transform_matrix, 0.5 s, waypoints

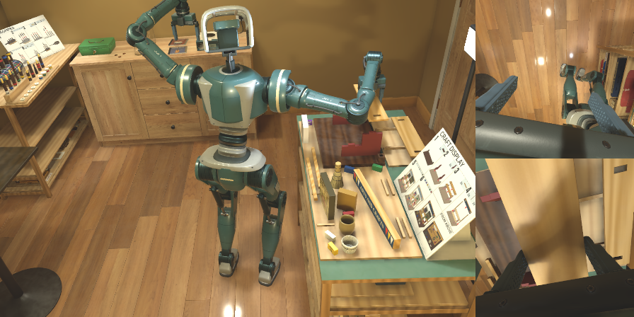R 274 -572 1029, 1 -1 -100, 29 -96 1, 82. L 332 334 1273, 0 0 -100, 0 -100 0, 110. Base. Camera -1511 -596 2014, 75 30 -59, 31 -95 -9
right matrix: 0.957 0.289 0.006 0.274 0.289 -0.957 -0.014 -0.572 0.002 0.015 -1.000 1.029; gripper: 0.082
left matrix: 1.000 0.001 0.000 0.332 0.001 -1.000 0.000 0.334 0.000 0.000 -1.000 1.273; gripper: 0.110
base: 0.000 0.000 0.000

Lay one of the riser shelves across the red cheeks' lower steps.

right matrix: 0.960 0.281 0.002 0.216 0.281 -0.960 -0.002 -0.478 0.001 0.003 -1.000 1.000; gripper: 0.072
left matrix: 1.000 0.000 0.001 0.332 0.000 -1.000 0.000 0.334 0.001 0.000 -1.000 1.273
